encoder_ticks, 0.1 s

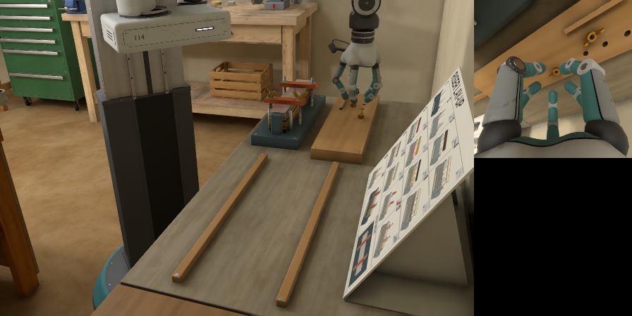R joints -55 50 89 0 42 3, 402 485 68, 0 -1 -100, 62 78 -1, 46, tips 0 -33 146, 29 -10 146, 18 25 146, -18 24 146, -29 -9 146. Torso joints 815. Camera 1382 -328 491, -82 37 -44, 43 90 -5
1426,2616,3058,2048,2521,2085,46,0,-33,146,29,-10,146,18,25,146,-18,24,146,-29,-9,146,815

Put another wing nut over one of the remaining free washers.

1425,2649,3024,2050,2517,2158,49,0,-33,146,31,-10,147,19,26,147,-19,26,147,-31,-10,147,815
